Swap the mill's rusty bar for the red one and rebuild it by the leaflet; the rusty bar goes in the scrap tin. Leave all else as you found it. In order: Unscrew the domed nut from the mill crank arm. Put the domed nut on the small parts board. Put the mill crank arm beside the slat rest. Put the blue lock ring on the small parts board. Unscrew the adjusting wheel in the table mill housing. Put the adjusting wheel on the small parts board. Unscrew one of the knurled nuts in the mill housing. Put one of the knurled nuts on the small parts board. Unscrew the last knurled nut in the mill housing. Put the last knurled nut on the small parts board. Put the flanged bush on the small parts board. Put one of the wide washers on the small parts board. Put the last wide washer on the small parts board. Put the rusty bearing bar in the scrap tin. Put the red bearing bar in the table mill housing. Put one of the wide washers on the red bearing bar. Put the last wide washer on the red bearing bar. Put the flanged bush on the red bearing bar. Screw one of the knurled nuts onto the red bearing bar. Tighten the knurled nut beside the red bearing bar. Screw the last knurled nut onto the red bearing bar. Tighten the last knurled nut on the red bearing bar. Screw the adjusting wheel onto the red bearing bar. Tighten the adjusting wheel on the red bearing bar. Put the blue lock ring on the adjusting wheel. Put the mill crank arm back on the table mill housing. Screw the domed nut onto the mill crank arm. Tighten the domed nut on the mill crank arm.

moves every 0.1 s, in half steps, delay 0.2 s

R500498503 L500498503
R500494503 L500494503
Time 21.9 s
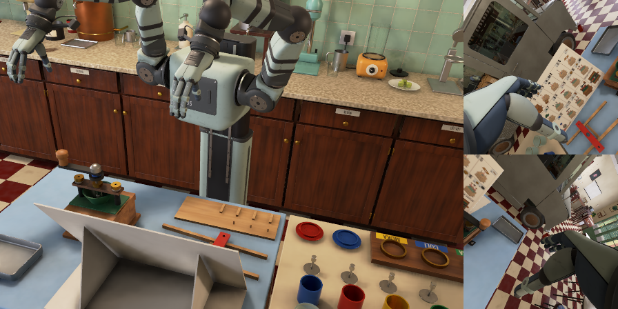C531 R377599509499600500456500410081t513490603i518589604m503590605r489590602e440554573 L483593457500600500544500590081t513510603i518411604m503411605r489410602e546560516

R500484503e497486497 L501484502e499486498
R501470502e500470497 L503470503e500470497
R503458503e499460498 L501458504e499460498
R503450503e496458501 L501448504e493456501
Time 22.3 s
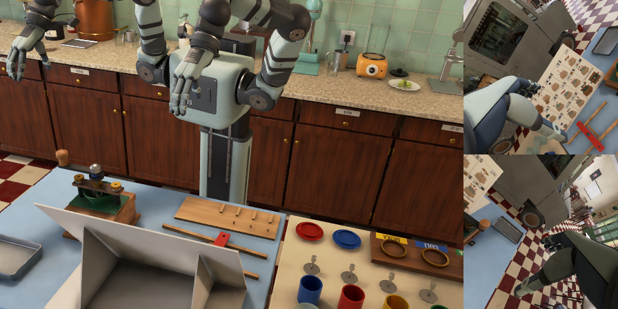C531 R376597509499600500456500410081t513490603i518589604m503590605r489590602e440553573 L483591457500600500544500590081t513510603i518411604m503411605r489410602e545558516

R500446503e493458501 L500446503e490456501
R500452503e496460498 L500454503e494458500
R500460503e497460497 L500460503e497460497
R501462502e497460497 L501460502e497460497
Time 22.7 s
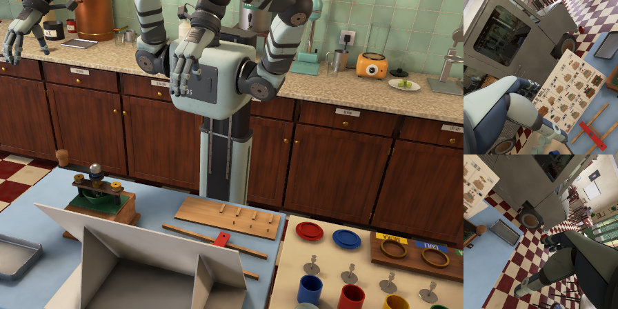C531 R377586509499600500456500410081t513490603i518589604m503590605r489590602e440544574 L483580457500600500544500590081t513510603i518411604m503411605r489410602e545549517

R501460502e497460497 L501460502e497460497
R501458504e497460497 L503458503e499460498
R501458504e497460497 L501458504e499460498
R500460503e497460497 L500460503e497460497
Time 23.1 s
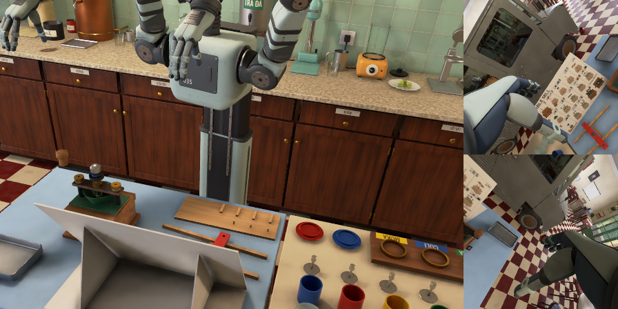C531 R377577509499600500456500410081t513490603i518589604m503590605r489590602e440535574 L483571457500600500544500590081t513510603i518411604m503411605r489410602e545540517

R500460503e497460497 L500460503e497460497
R501466502e499462496 L501466502e502462496
R501478502e502470493 L501478502e505472493
hold
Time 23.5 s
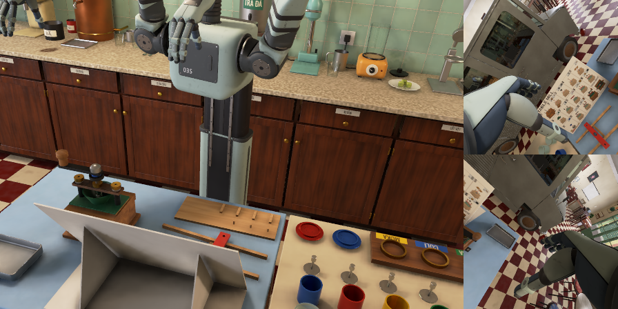C531 R377568509499600500456500410081t513490603i518589604m503590605r489590602e440525573 L482562457500600500544500590081t513510603i518411604m503411605r489410602e545531517

hold
hold
hold
hold
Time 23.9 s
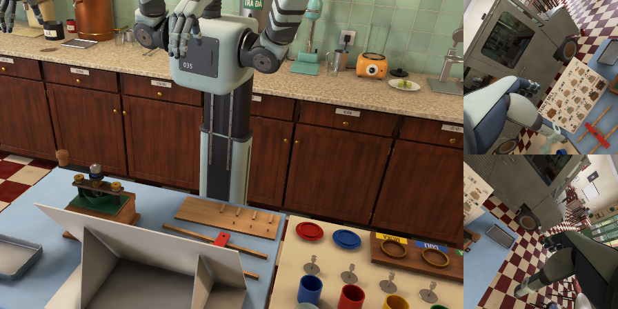C531 R377567509499600500456500410081t513490603i518589604m503590605r489590602e440522573 L483561457500600500544500590081t513510603i518411604m503411605r489410602e546527516

R501496504 L501496504 B501502502
B507509511
B516521525
B524533538
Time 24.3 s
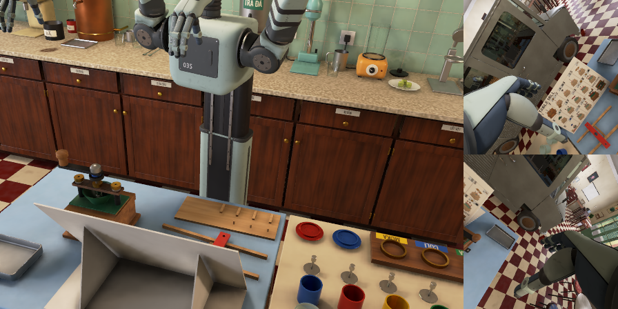C531 R378567507500600500457500410081t513490603i518589604m503590605r489590602e441522570 L484560456500600500543500590081t513510603i518411604m503411605r489410602e547527515

B528541546
B529542547
B527538542
B520528532
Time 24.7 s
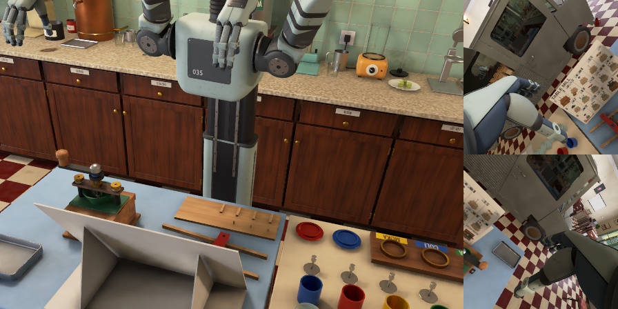C531 R397567478499600500467500406081t513490603i518589604m503590605r489590602e451522553 L509561439500600500533500595081t513510603i518411604m503411605r489410602e561527507

B510515518
hold
hold
hold
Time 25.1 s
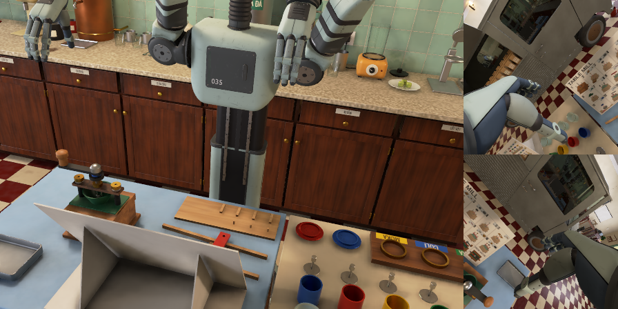C531 R415566459498600501475500403081t513490603i518589604m503590605r489590602e462521536 L529561429499600501525500597081t513510603i518411604m503411605r489410602e577527502

hold
hold
hold
hold
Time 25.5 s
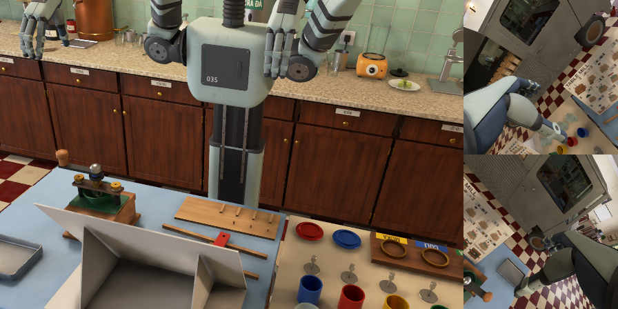C531 R412567461500600500475500403081t513490603i518589604m503590605r489590602e462522536 L526560431500600500525500597081t513510603i518411604m503411605r489410602e576527501

hold
hold
hold
hold
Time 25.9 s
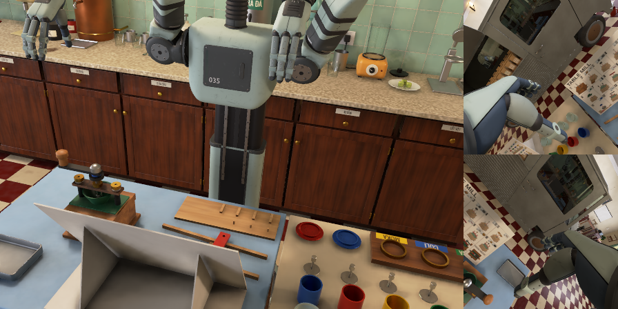C531 R413566461499600500475500403081t513490603i518589604m503590605r489590602e462521536 L527560431500600500525500597081t513510603i518411604m503411605r489410602e577527501

Ri501500500r500491501
Rm501500500r500464495
Ri502500500m502500500r502446473
Rr502455456
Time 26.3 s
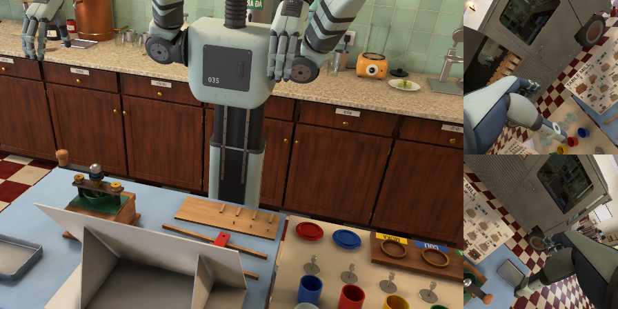C531 R413567460499600500475500403081t513490603i518589604m503590605r489585603e462522536 L527561430500600500525500597081t513510603i518411604m503411605r489410602e577527501

Rr502478462
Rr501495479
hold
Rr500500495
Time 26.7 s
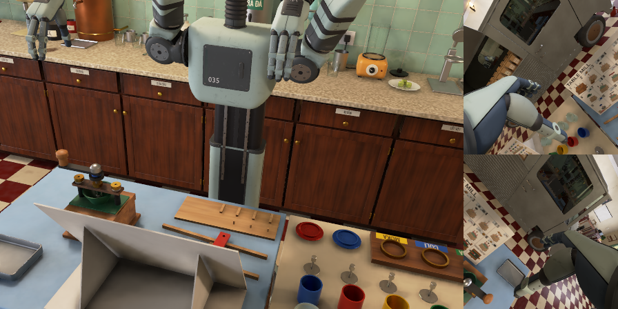C531 R413566461499600500475500403081t513490603i520589604m505590605r491534562e462521536 L527560431500600500525500597081t513510603i518411604m503411605r489410602e577527501

hold
R497504500502506499500
R492514497505514496500
R485524492508524493500e488506484
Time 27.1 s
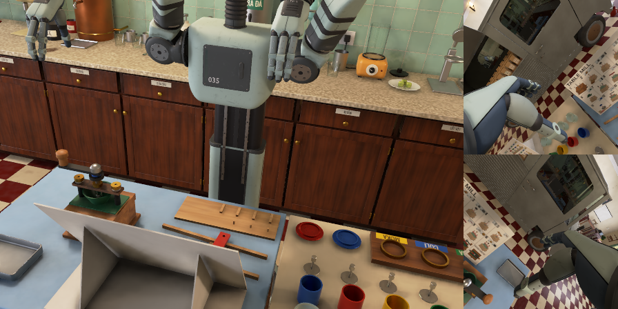C531 R413567460499600500474500403081t513489603i520589604m505590605r491534556e462522536 L527561431500600500525500597081t513510603i518411604m503411605r489410602e577527501

R478532487509534489500e483508480
R474542483511544488500e482512473
R471550483514554488500e482516468
R473554484512564487500e481518463
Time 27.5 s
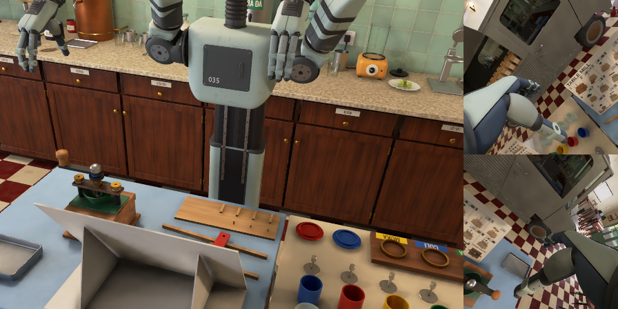C531 R409573458507600506455508411081t513489603i520589604m505590605r491534556e460523533 L527561431500600500525500597081t513510603i518411604m503411605r489410602e577527501

R474560486512572487500e479522460
R475566490512580487500e476526457
R478572493511586488500e475530456
R483574499511592491500e475534456
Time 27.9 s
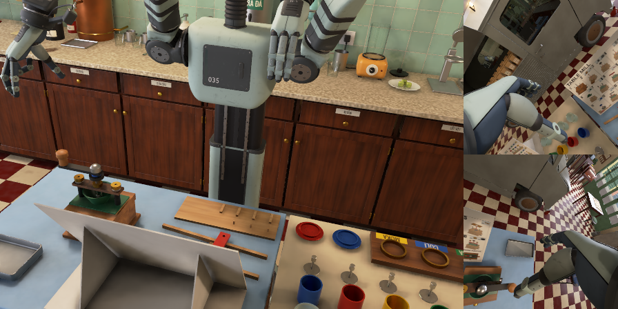C531 R404585454521597508419522446081t513489603i520589604m505590605r491534556e456526526 L527561431500600500525500597081t513510603i518411604m503411605r489410602e577527501

R490574506510598494500e475538456
R496572514509604495500e475542456
R504572520510606496500e473544457
R512568526513606499500e473546457
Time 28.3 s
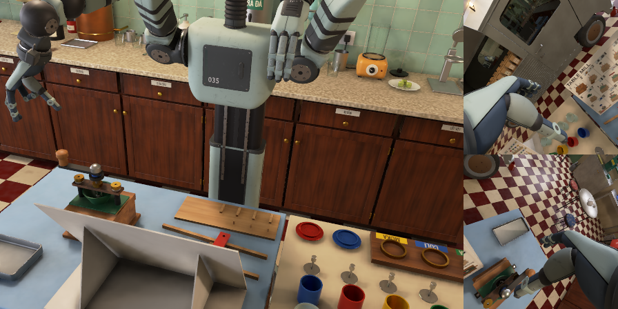C531 R401604453531595493408532524081t513489603i520589604m505590605r491534556e449535515 L527561431500600500525500597081t513510603i518411604m503411605r489410602e577527502

R522564531514606504500e476546460
R530560535515602505500e477548464
R536554538518598505500e478548469
R541546538518594505500e479548470
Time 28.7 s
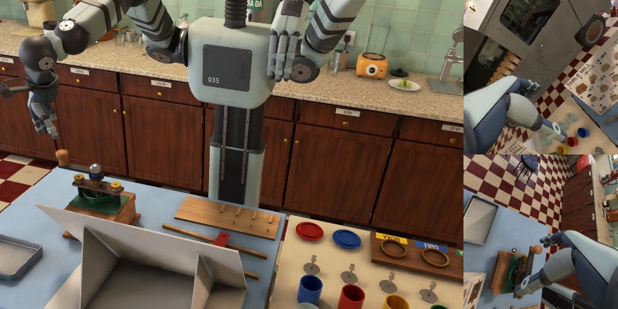C531 R404617458522596482446527580081t513489603i520589604m505590605r491534556e444542509 L527561431500600500525500597081t513510603i518411604m503411605r489410602e577527502

R543538537519586507500
R543532534521578506500
R541526528521568506500
R537520524518556505500
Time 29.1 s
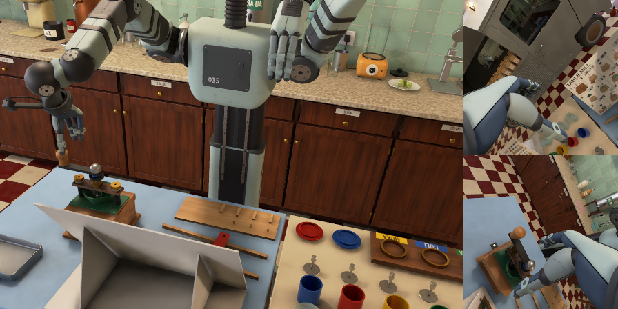C531 R413627465506599486509513599081t513489603i520589604m505590605r491534556e439550504 L527561431500600500525500597081t513510603i518411604m503411605r489410602e577527502

R533514519514544504500
R526508514511534501500
R515504511508522501500
hold
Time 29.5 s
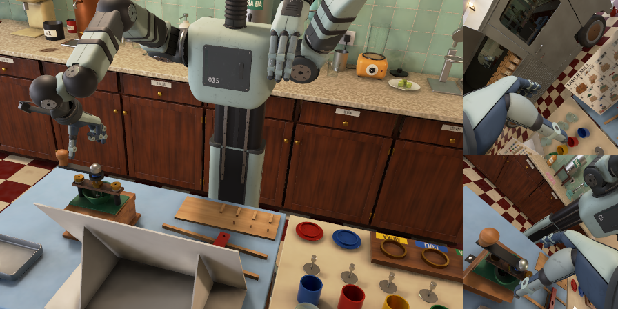C531 R421631470500600498550501587081t513489603i520589604m505590605r491534556e436557501 L527561431500600500525500597081t513510603i518411604m503411605r489410602e577527502

R503500503
R503500503500500500500
hold
hold
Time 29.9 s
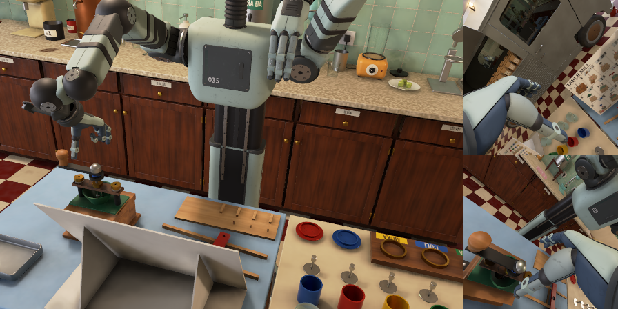C531 R422631470500600500553500585081t513489603i520589604m505590605r491534556e436557501 L527561431500600500525500597081t513510603i518411604m503411605r489410602e577527502

hold
hold
R500498506
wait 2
R503500503i500498501 L504502505
R505502503t500503501i500494501m500496500 L524514509
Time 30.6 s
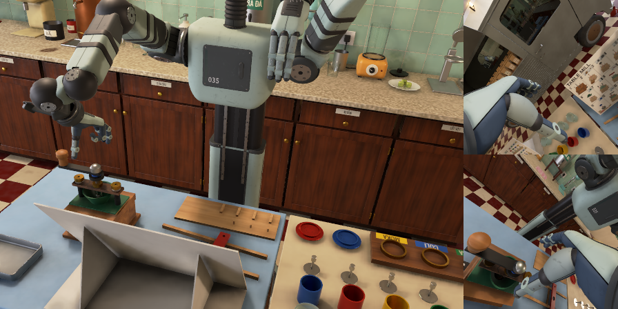C531 R421631471500600500553500585081t513489603i520589604m505590605r491534556e436557501 L527561431500600500525500597081t513510603i518411604m503411605r489410602e577527502

R507508502t500507501i500490501m500493500 L549526513
R508528501t500510501i500489500m500490500 L570538516
R508550501t500511501i500489500m500489500e479532492 L581546519
R505550503t500511500i500489500m500489500 L588552521
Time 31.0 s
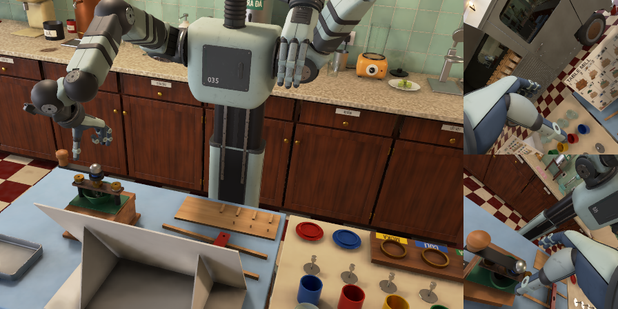C531 R422634470500600500553500585073t513496605i520579606m505583605r491534556e435559500 L536566433500600500525500597081t513510603i518411604m503411605r489410602e587530503

R501540504t500511500i500489500m500488500 L589554523
R500530503t500511500i500494500m500488500 L585552524
R500522503t500510500i500496500m500495500 L581550522
R500512503t500503500i500497500m500495500 L570542519
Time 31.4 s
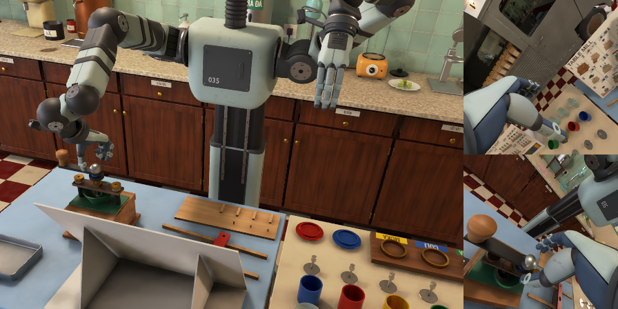C531 R423643470500600501553499584050t513507605i520568605m505571605r491534556e431564499 L553577436499600500525500597081t513510603i518411604m503411605r489410602e602538506

Rt500503500m500497500 L556534515
Rt500504499i500497499m500496499 L530518510
Rt501520496i499490498m500490497r500500498
Rt500501500i501500500m500499500r501500500
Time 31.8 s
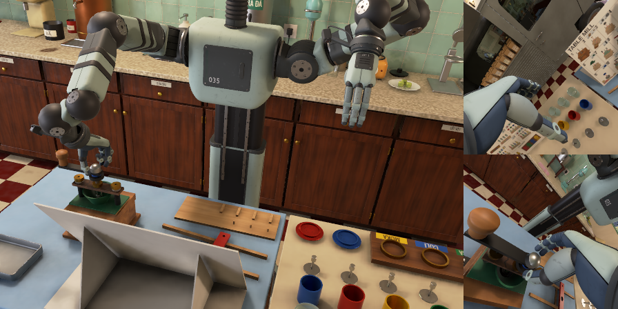C531 R423645470500600500554500584039t513513605i520564605m505565605r491534556e430566499 L567586439499600500525500597081t513510603i518411604m503411605r489410602e615549510

Ri500502501m500502501r500500501
Rt500492501r500500501
Ri500502500
Rt500499500 L501498504
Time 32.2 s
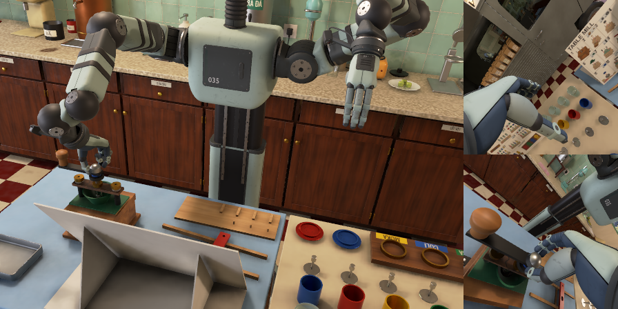C531 R423645470500600500553500584034t513516604i520563605m505563605r492534556e430566499 L567586439500600500525500597081t513510603i518411604m503411605r489410602e616550510

L501496507
R498500504 L500496506
hold
hold
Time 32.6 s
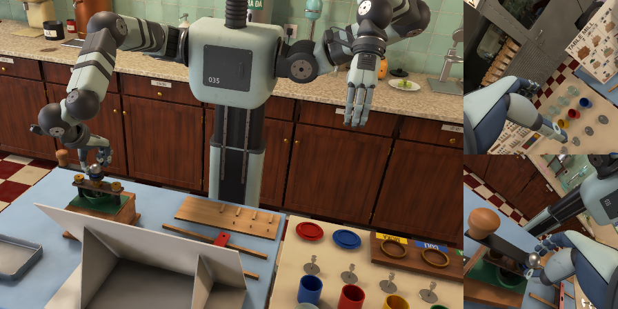C531 R423645470500600500553500584036t513515604i520563605m505564605r492534556e430566499 L568585440500600500525500597081t513510603i518411604m503411605r489410602e616550510

hold
Rt500503500i500497500m500497500
Rt500505500i500496500m500495500
Rt500505500i500496500m500495500
Rt500505500i500496500m500495500
Rt500504500i500496500m500495500
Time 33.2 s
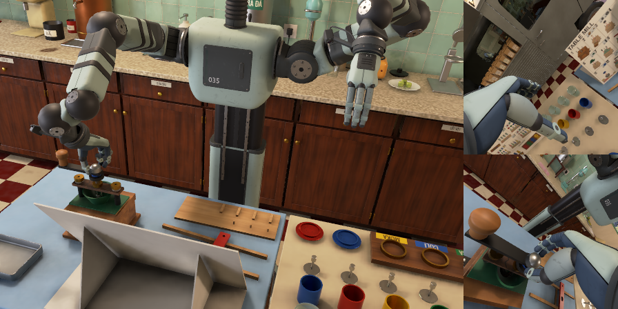C531 R423645470500600500553500584030t513518604i520561605m505561605r492534556e430566499 L567585440500600500525500597081t513510603i518411604m503411605r489410602e616550510

Rt500504500i500496500m500495500
Rt500499500i500496500m500495500
Rt500504499i500499500m500498499
Rt501515496i499494498m500494497r500500498
Rt502526491i498490497m500490495
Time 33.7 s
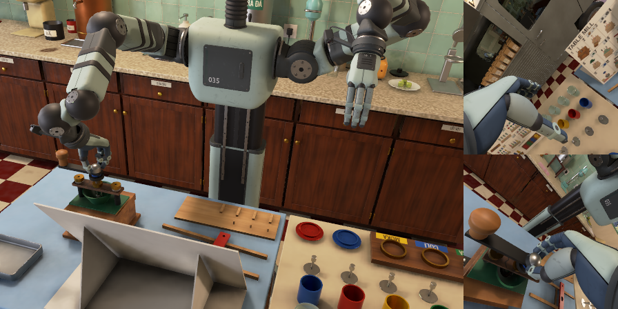C531 R423645470500600500553500584022t513521605i520556605m505555606r492534556e430566499 L567585440500600500525500597081t513510603i518411604m503411605r489410602e616550510

R500500503500478500500t503528489i498488496m499488494r500500497
R500498503500436500500i498487496m499487494
R501496504499402498500r500500498
R500496506499392498500t500525490i499486496r500500498
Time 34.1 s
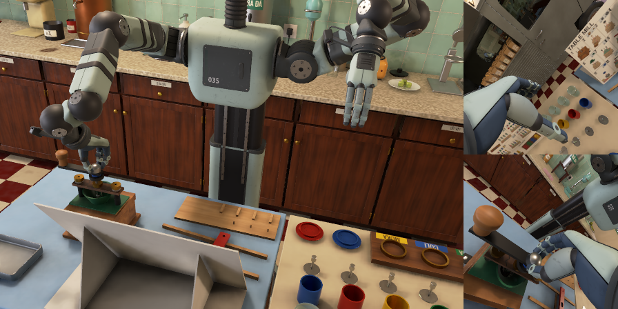C531 R423645470500600500534500594018t515525604i519556605m504554605r492534553e436564497 L567585440500600500525500597081t513510603i518411604m503411605r489410602e616550510

R498496504500390500500t498525490r500500498
R498496504500390500500
R497496503499390498500t497525490r500500498
R497496503499392498500
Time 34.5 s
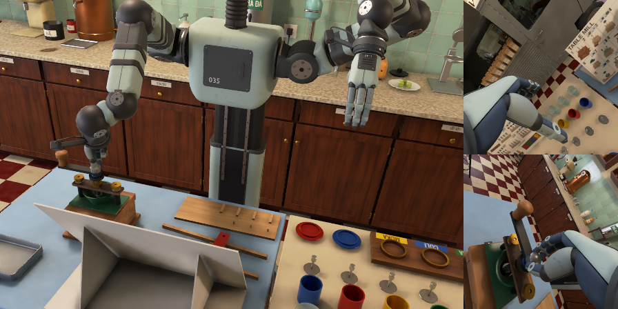C531 R423645470500600500462500593017t516525604i520556605m504554605r492534551e448558498 L568585440500600500525500597081t513510603i518411604m503411605r489410602e616550510

R498496501500392500500
R500496503500392500500i498488496m501487495r500501498e515452535
R500496503499390498500
R500498503499390498500
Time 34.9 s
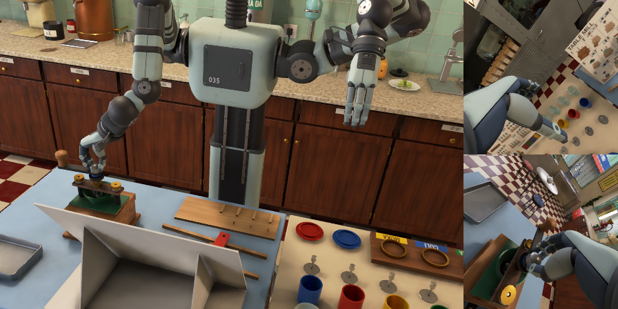C531 R423645470500600501403499525017t514525604i521555605m504554605r492534549e458544506 L567585440500600500525500597081t513510603i518411604m503411605r489410602e616550510

R501498502499392498500
R501498502500390497500t500525490r500501499
R504498502499394496500
R504498502497406497500
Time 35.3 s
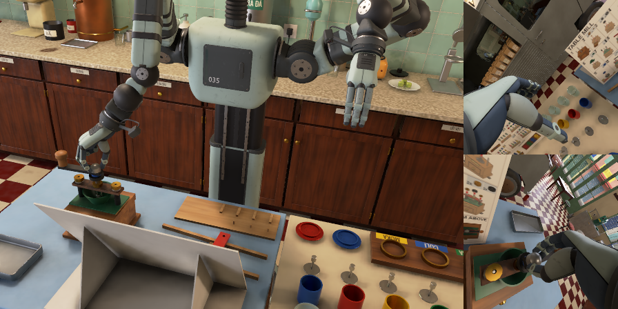C531 R423645470499600501411500454018t513525604i521555605m505556606r492535548e456537512 L567585440500600500525500597081t513510603i518411604m503411605r489410602e616550510

R504498502499414498500
R504498502500416497500m499484493r500501500
R506498500500414497500
R506498500500410497500
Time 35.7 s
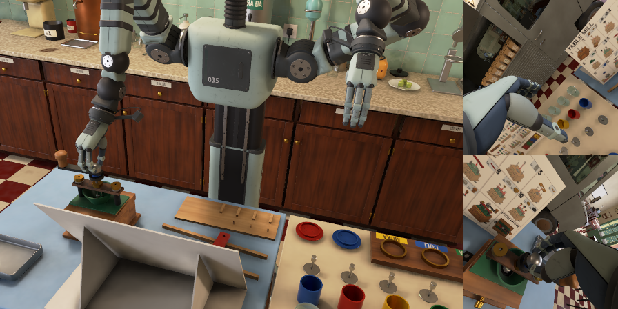C531 R422645470499600500462500407018t511525604i521555605m505556606r492536547e436533521 L567585440500600500525500597081t513510603i518411604m503411605r489410602e616550510

R506498500500402497500
R506498500500392497500t504525490
R504498499500388497500
R504498499500388497500
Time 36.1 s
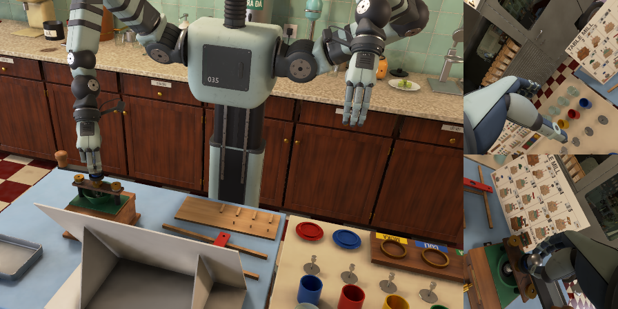C531 R422645470499600500531500405017t510524604i520553605m504555605r492537547e416537531 L567585440500600500525500597081t513510603i518411604m503411605r489410602e616550510

R506498500500388497500
R506498500502388499500t504527489m501487494
R506498500500388500500
R504498502500388500500
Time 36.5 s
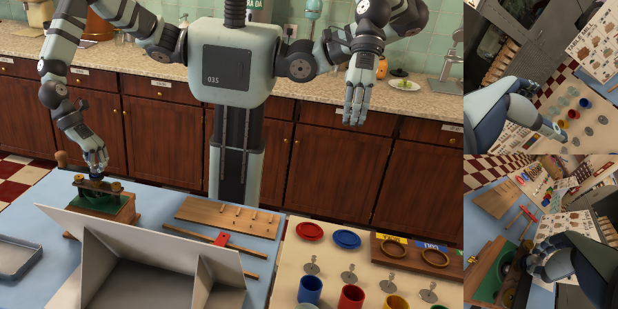C531 R422645470500600500591500459017t512523604i520552604m504553605r492537547e411546526 L567585440500600500525500597081t513510603i518411604m503411605r489410602e616550510

R505498503502388499500
R505498503502388499500t500528489m499489495
R503498503500388500500
R503496503501388502500
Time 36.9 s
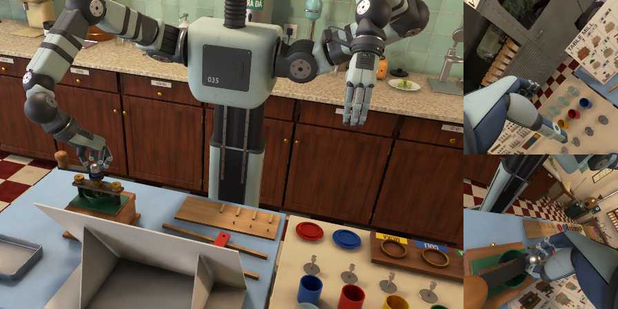C531 R422645470500600499592500540018t515523604i521553605m506553605r492537547e415555513 L567585440500600500525500597081t513510603i518411604m503411605r489410602e616550510

R503496503501390502500
R503496503501402502500
R504496502501444502500
R503496503501482502500
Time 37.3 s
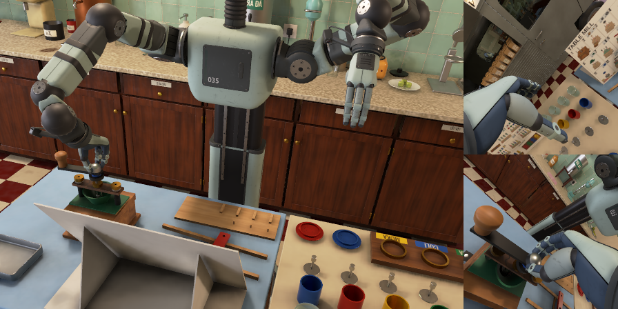C531 R422645470501600499533500594018t515523604i521554605m505554605r492537547e430561501 L567585440500600500525500597081t513510603i518411604m503411605r489410602e616550510

hold
hold
Rt498518494i498492498m500492497
R504496505501504502500t499504499i499498499m500498499 L503500503
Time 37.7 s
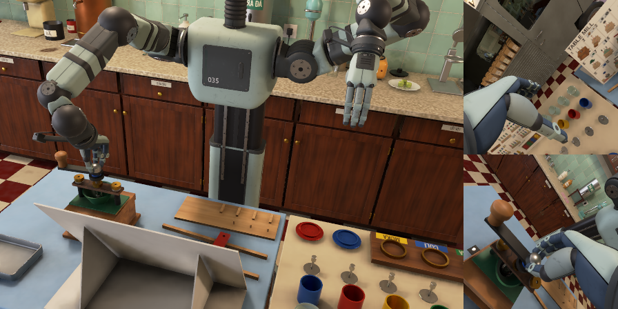C531 R423645470501600500518500598018t516524604i521554605m505554605r492537547e438562498 L567585440500600500525500597081t513510603i518411604m503411605r489410602e616550510

R503496503501506502500t500499500i500501500m500501500
hold
R501498504498504501500t499500500i500501500m500501500
R501498504500514503500t499500500m500501500
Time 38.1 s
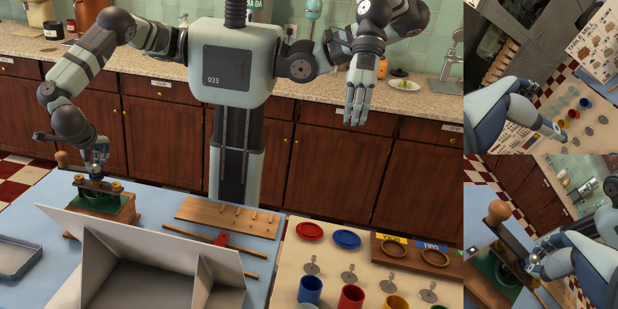C531 R423645470501600500520500598021t516522605i521556605m506555605r492537547e437562498 L567585440500600500525500597081t513510603i518411604m503411605r489410602e616550510

R500500503501550502500t499498500i500503500m500504500
R498502504500588500500t498494499i500507500m500506500r500499503
R495502504500606500500t497494499i499507500r500498505
R497500505500608500500t497496499i499503500r500498505
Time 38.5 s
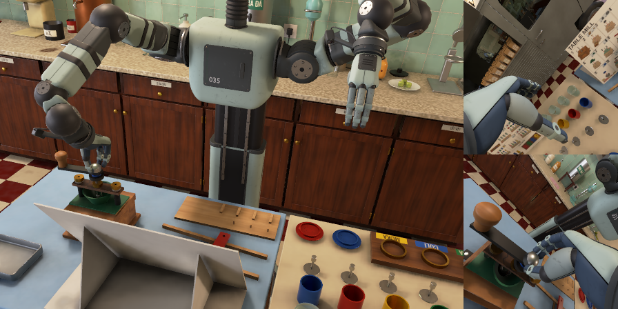C531 R424645470500600500554500584028t515519605i521559605m506559605r492536547e427561502 L568586439499600500525500597081t513510603i518411604m503411605r489410602e616550510

R500498506500608500500t498500500r500498505
R503498503500608500500r500499504
R503498500500608500500
R501498502501608502500
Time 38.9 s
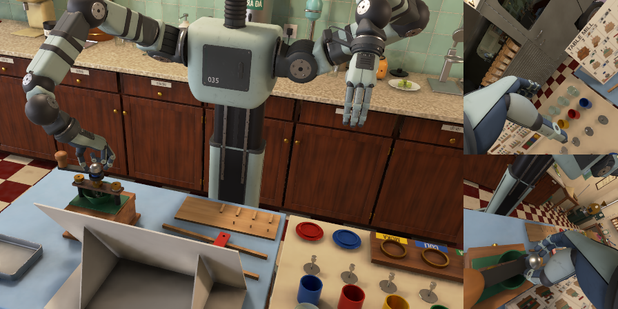C531 R423645470500600500596500527034t513515604i520563605m506562605r492534553e417556511 L567585440500600500525500597081t513510603i518411604m503411605r489410602e616550510

R500498503501608502500r500500501e482456561
R500498503498610501500
R500498503498610501500
R498498501498608501500
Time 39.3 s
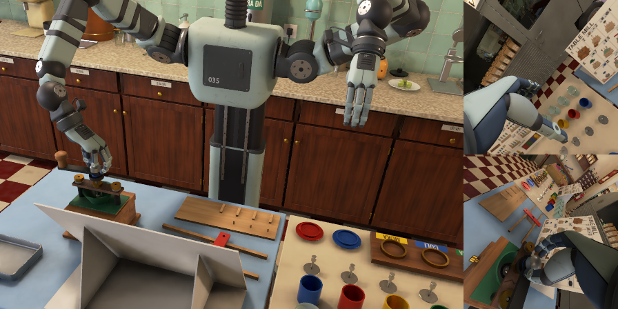C531 R423645470500600501585500448033t513516604i520562605m506562605r492534555e411547524 L567585440500600500525500597081t513510603i518411604m503411605r489410602e616550510

R500498500501608502500
R500498500501606502500
R500500500500598503500e557474477
R500498500498588501500e552486471
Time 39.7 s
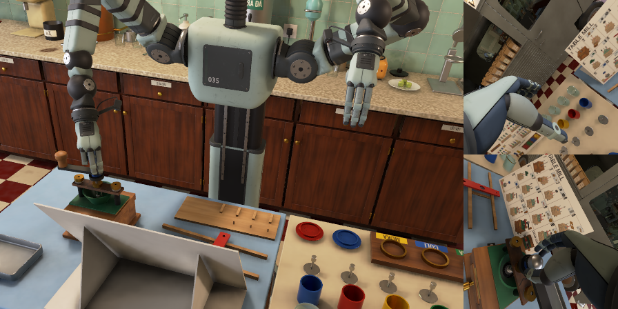C531 R423645470500600501520501402033t513516604i520562605m506562605r492534555e415538531 L567585440500600500525500597081t513510603i518411604m503411605r489410602e616550510

R498498501498584501500
R497498503498584501500
R498498501501586502500
R500500500501594502500e597516450
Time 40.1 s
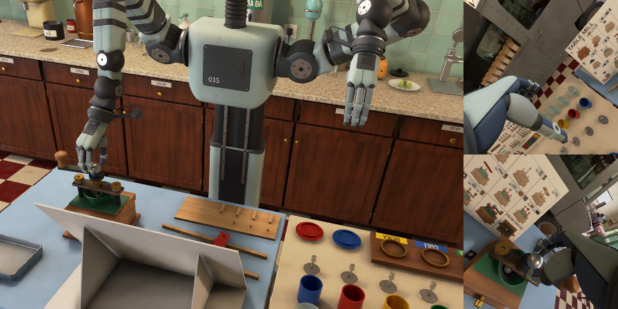C531 R423645470500600500447500415033t513516604i520562605m506562605r492534555e434533521 L567585440500600500525500597081t513510603i518411604m503411605r489410602e616550510

R498500501501604502500
R496500501500608500500
R496500501498610501500
R497500503500610503500
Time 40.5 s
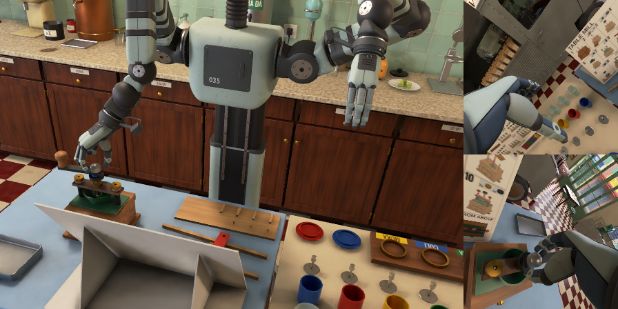C531 R423645470500600501407500464033t513516604i520562605m506562605r492534555e449536514 L568586439500600500525500597081t513510603i518411604m503411605r489410602e616550510

R498500501501610502500
R498500501500608500500
R497500503500608500500
R498500504501608502500
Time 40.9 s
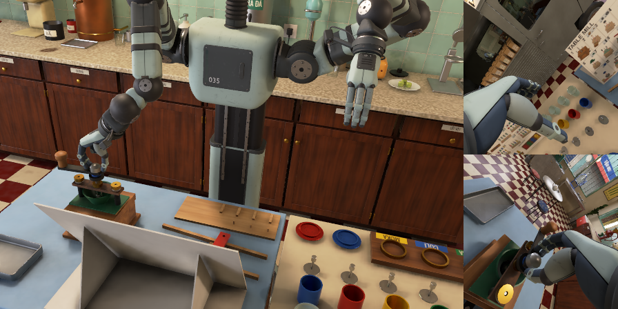C531 R423645470500600500411500545033t513516604i520562605m506562605r492534555e453545505 L567585440500600500525500597081t513510603i518411604m503411605r489410602e616550510

R498500504501608502500
R498500504500608500500
R498500504498608501500
R500500506498608501500e439536497
